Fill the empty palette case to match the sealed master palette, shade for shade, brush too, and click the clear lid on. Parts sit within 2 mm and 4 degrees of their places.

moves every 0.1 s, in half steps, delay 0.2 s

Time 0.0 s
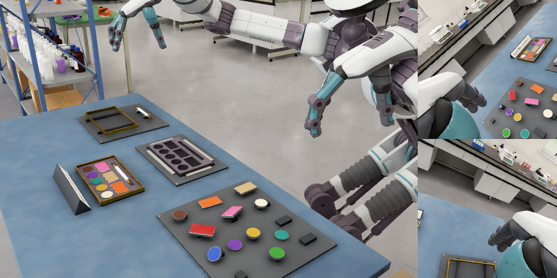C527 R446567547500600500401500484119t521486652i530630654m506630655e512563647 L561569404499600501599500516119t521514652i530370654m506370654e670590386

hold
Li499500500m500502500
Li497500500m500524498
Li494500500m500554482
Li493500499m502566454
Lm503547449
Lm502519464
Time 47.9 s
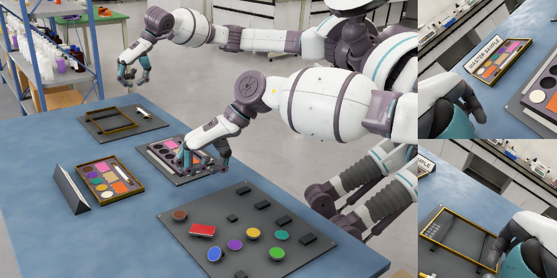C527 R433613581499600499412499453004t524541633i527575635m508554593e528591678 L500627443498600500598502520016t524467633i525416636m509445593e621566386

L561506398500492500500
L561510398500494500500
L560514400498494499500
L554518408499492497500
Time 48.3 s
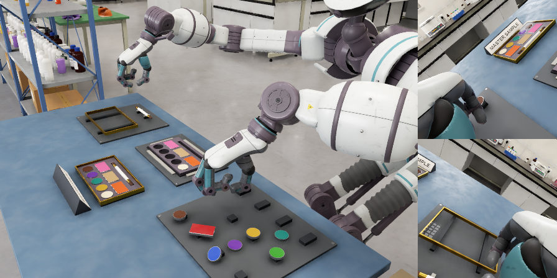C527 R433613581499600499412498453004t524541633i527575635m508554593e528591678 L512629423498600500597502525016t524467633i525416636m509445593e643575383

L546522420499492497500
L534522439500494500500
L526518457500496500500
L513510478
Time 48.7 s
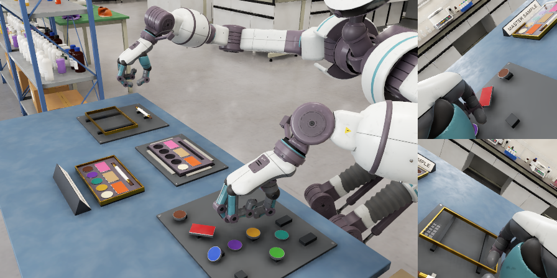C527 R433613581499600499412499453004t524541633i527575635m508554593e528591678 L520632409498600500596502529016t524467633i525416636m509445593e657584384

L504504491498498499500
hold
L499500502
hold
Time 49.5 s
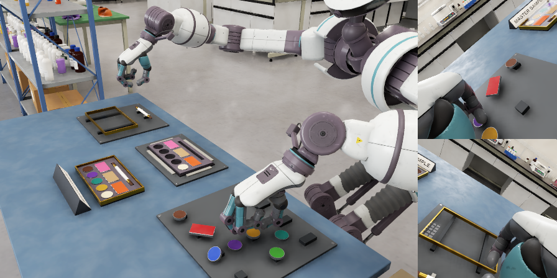C527 R433613581499600499412499453004t524541633i527575635m508554593e528591678 L522634406498600499595502530016t524467633i525416636m509445593e660585384

L500510500
hold
hold
L500500500
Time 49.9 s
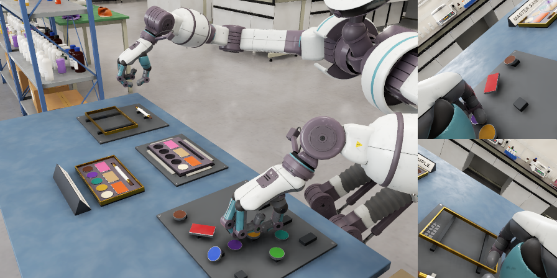C527 R433613581499600499412499453004t524541633i527575635m508554593e528591678 L523636406499600499595502530016t524467633i525416636m509445593e660586384

hold
Lt500498500i500502500
Lt500495500i501506500
hold
Li501506500
Lt500501499i500503499
Lt501495497i501507496m500500497
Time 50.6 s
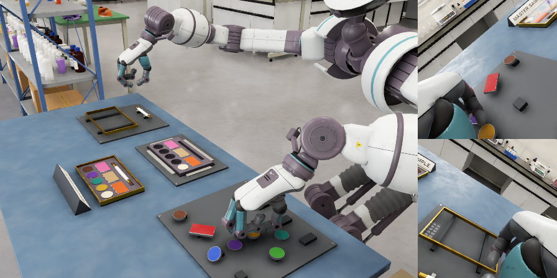C527 R433613581499600499412499453004t524541633i527575635m508554593e528591678 L523636406498600499595502530011t524464634i526421636m509445593e660586384

Lt502489495i502511494m500501496
hold
Lt501493497i501506497m500500496
Lt500495497i501505498m500500496
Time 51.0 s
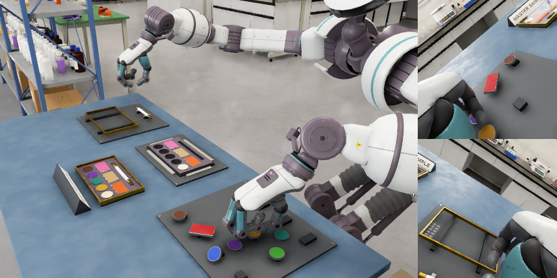C527 R433613581499600499412499453004t524541633i527575635m508554593e528591678 L523636406499600499595502530011t524465634i526422635m509446589e660586384

Lm500500496
Lm500500496
Lm500500496
hold
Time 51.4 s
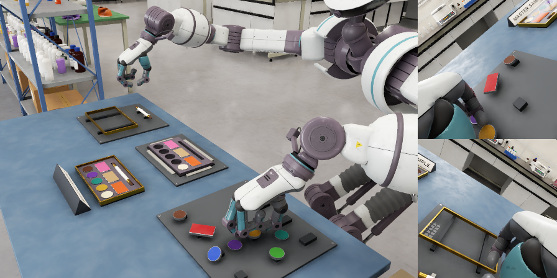C527 R433613581499600499412499453004t524541633i527575635m508554593e528591678 L523636406499600499595502530011t525465633i526422636m509446585e660586384

L500494500m500499497
L500486500
L500482500
L498482504m500499498
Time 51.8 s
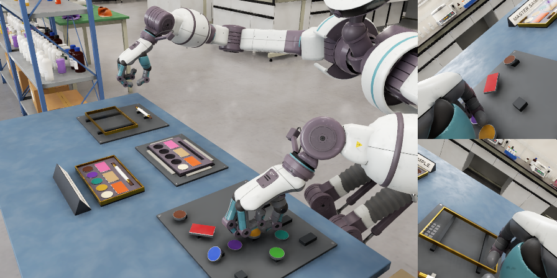C527 R433613581499600499412499453004t524541633i527575635m508554593e528591678 L523636406498600499595502530011t525465633i526421636m509445580e660586384

L485482526
L468480551
L454480576t500495498i501506497
L445482589
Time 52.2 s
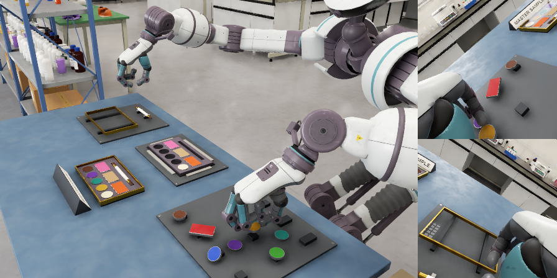C527 R433612581499600499412499453004t524541633i527575635m508554593e528591678 L521632409498600500595502530012t525465633i526421636m509444578e655583384

Re500500500 L442486596e405454498
L442490596t500494497i501507497
L443498599t500492497i501508496
L441496598501500503500t501491496i502509495
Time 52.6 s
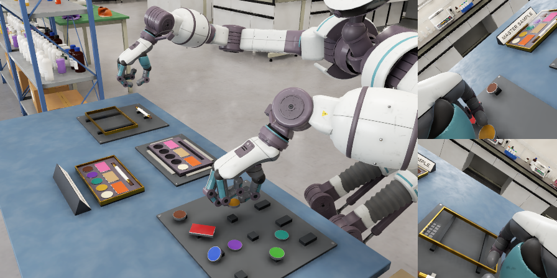C527 R433613581499600499412499453004t524541633i527575635m508554593e528591678 L510628427499600499595501530012t525465633i526422636m509444578e637573383

L441500598t500489496i502511495
L442502596t500488495i502512494e391462527
L442506596t501489495i502511495e391468531
L444510597t501488494i502512494e389470540
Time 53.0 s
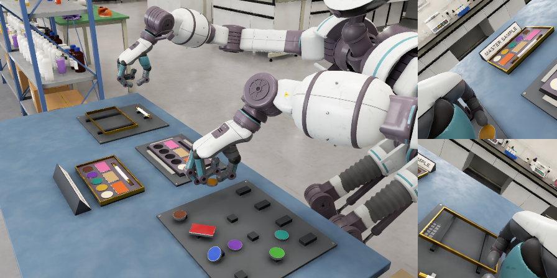C527 R433613581499600499412499453004t524541633i527575635m508554593e528591678 L496628449499600499595502531012t524465633i526422635m509444578e614563387

L444512597t501487494e391472545
L443514594e398478546
L449520586e406486547
L454520576e418492545
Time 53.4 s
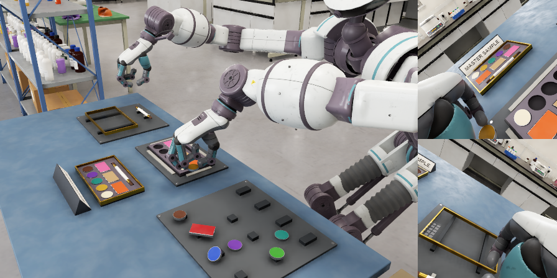C527 R433613581499600499412499453004t524541633i527575635m508554593e528591678 L486630467499600500595501531012t524465633i526422635m509444578e592558396

L467520559
L475516541t501489495i502511495
L487510522t501491496i502509496
Lt500495497i501506497
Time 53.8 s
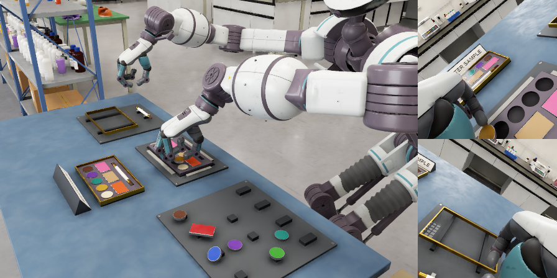C527 R433613581499600499412499453004t524541633i527575635m508554593e528591678 L477634482499600499595501531012t524465633i526422635m509444578e578556404

Li501505498
hold
Lt500495498
L501502498
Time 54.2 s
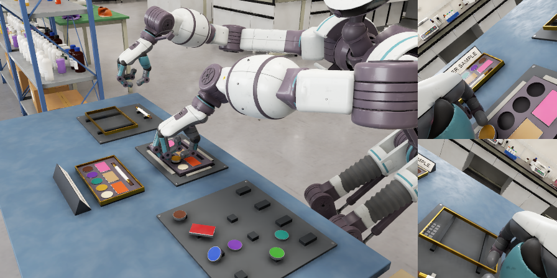C527 R433613581499600499412499453004t524541633i527575635m508554593e528591678 L476635483498600499595502530012t524465633i526421636m509444578e577557405

L501506498
hold
hold
hold
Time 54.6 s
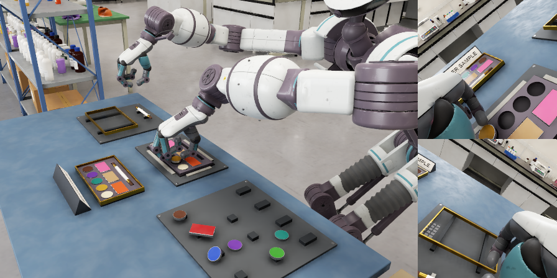C527 R433613581499600499412499453004t524541633i527575635m508554593e528591678 L476636483498600499595502530011t524464633i526421636m509444578e577557405

hold
L500502500
L500506500
L500508500
L500506500
hold
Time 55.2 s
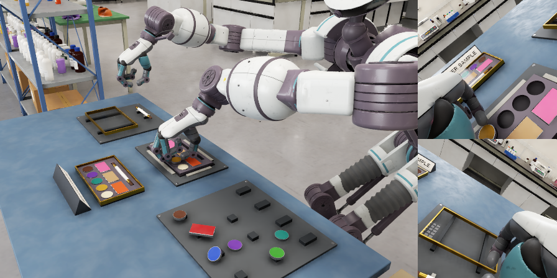C527 R433613581499600499412499453004t524541633i527575635m508554593e528591678 L476637483498600499595502530011t524464633i526421636m509444578e577557405

hold
Lt500497499i501504498
Lt500499499i500502499
Lt500501500i500499500
hold
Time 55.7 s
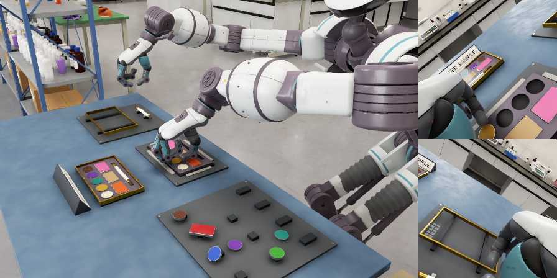C527 R433613581499600499412499453004t524541633i527575635m508554593e528591678 L476637483498600499595502530012t524465633i526421636m509444578e577557405

Lt500502500i500498500
hold
Lt500503500i499497500
Lt500502500
hold
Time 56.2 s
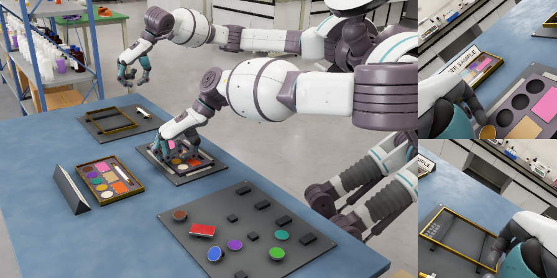C527 R433613581499600499412499453004t524541633i527575635m508554593e528591678 L476637483498600500595502530014t524467633i526419636m509444578e577557405

hold
L500488500t500501500i500499500
L504478497t500499500
L516472481t500499500i500498500m500501505
L533476460500498500500m500501507e548502470
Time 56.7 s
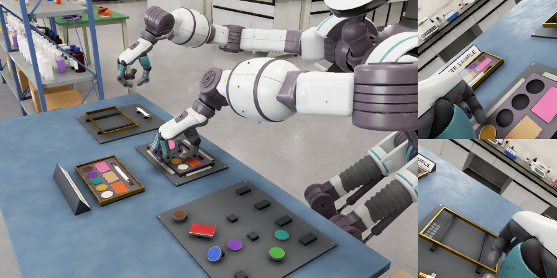C527 R433613581499600499412499453004t524541633i527575635m508554593e528591678 L476636483498600500595502530018t524469633i526417636m509444578e577556405

L551478436500496500500m500500507e572510457
L561480421500496500500m500500508e592516449
L566482414500496500500m499500507
L569486413501496498500m499501506
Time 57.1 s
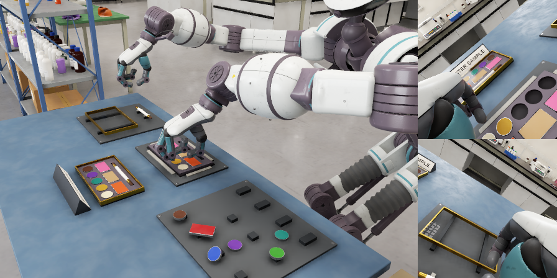C527 R433613581499600499412499453004t524541633i527575635m508554593e528591678 L484631473498600499595502532017t524468633i526415636m509445586e591558397

L568488415499496497500
L568492415499496497500m500500501
L568496415498496499500
L569500413500496500500
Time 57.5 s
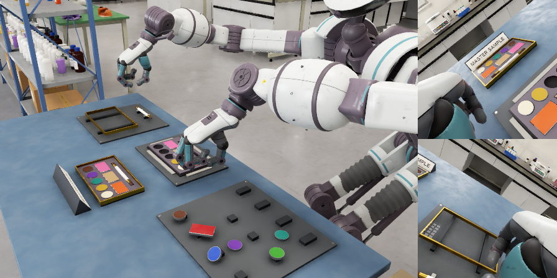C527 R433613581499600499412498453004t524541633i527575635m508554593e528591678 L498628456498600499594502534017t524468633i526415636m508446593e613562388

L569500413501496498500
L569502413499496497500
L569506413499494497500
L569510413
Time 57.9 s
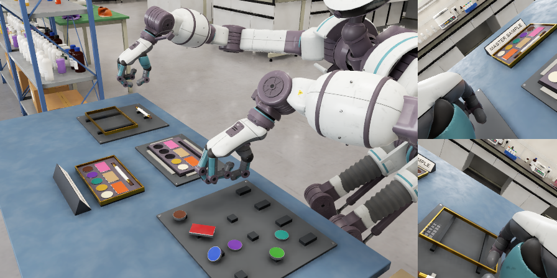C527 R433613581499600499412498453004t524541633i527575635m508554593e528591678 L514627436498600500593502537017t524468633i526415636m508446593e637572383

L568510415500496500500
L567514417500496500500e601560512
L562518423498496499500e590548515
L556520431499496497500
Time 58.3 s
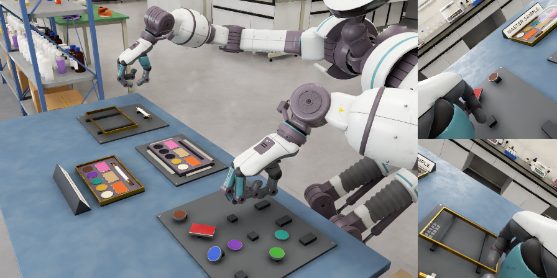C527 R433613581499600499412499453004t524541633i527575635m508554593e528591678 L526629421498600500592502540017t524468633i526415636m508446593e660585384

L542520447499496497500
L529516463500496500500
L514510480
L506502492
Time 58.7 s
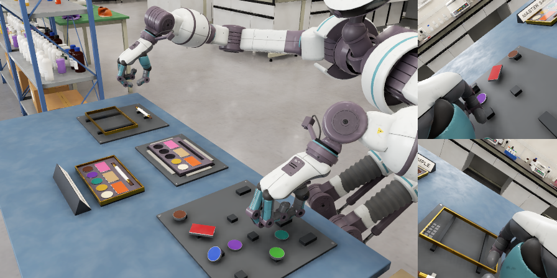C527 R433613581499600499412499453004t524541633i527575635m508554593e528591678 L537633408498600499591502542017t524468633i526415636m508446593e673592387

hold
hold
L500514500
L502526501
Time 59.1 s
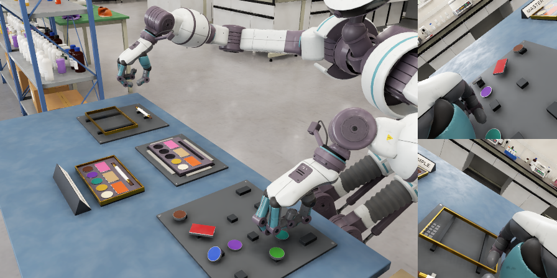C527 R433613581499600499412499453004t524541633i527575635m508554593e528591678 L538634406498600499590502543017t524468633i526415636m508446593e674593388

L502526501
L500516500
hold
hold
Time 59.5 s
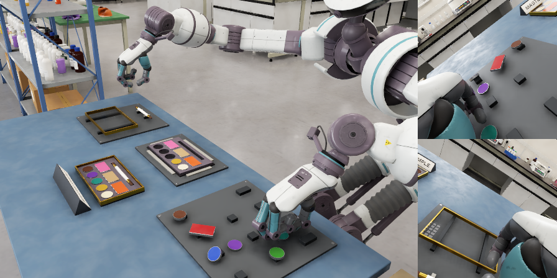C527 R433613581499600499412499453004t524541633i527575635m508554593e528591678 L538638406498600499590502543017t524468633i526415636m508446593e674593388

hold
L500502500
L502504501
hold
hold
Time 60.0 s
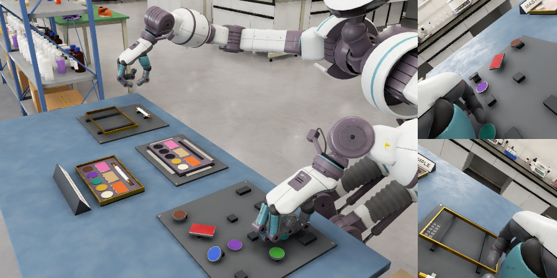C527 R433613581499600499412499453004t524541633i527575635m508554593e528591678 L538639406498600499590502543017t524468633i526415636m508446593e675594388

hold
Lt500497500i500504499
Lt500495501i500506500
hold
Lt500498500i501505500
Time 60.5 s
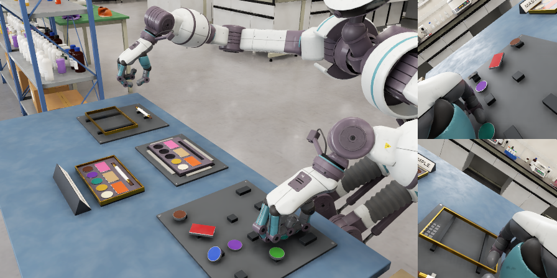C527 R433613581499600499412499453004t524541633i527575635m508554593e528591678 L538639407498600499590502543013t524465633i526419635m508446593e675594388

Lt500501499i500503499
Lt501500498i501503498m500500498
Lt501497498i501504498m500500497
Lm500500497
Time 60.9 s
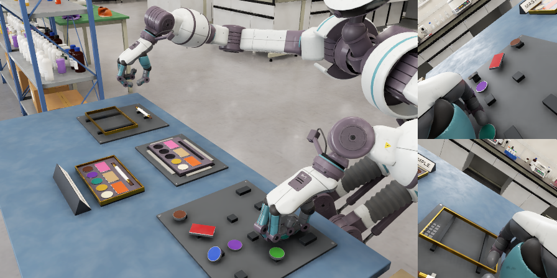C527 R433613581499600499412499453004t524541633i527575635m508554593e528591678 L538639407498600499590502543011t524465633i526422635m508445592e675594388

Lt500496499m500500497
Lt500495499i500505499m500500497
Lt500494498
L500498500i501506498m500500498
